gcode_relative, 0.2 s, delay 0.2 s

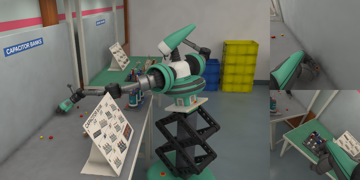R 523 -497 223, 1 0 -100, 76 65 1, 16, tips 15 25 124, 15 69 125, 6 44 74, -10 40 66, -21 39 59. L 696 614 14, 67 16 -72, 25 -97 2, 2, tips 15 -35 124, 16 -60 125, 7 -44 69, -10 -40 61, -21 -40 55. Base. Camera -856 1372 784, 66 -67 -36, -72 -69 -3

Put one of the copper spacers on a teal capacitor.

T1 G91 G1 X0.0 Y0.0 Z0.0 A0.0 B0.0 C0.0 S16.3
T2 G91 G1 X7.6 Y-26.1 Z13.4 A3.0 B4.0 C-4.7 S0.0
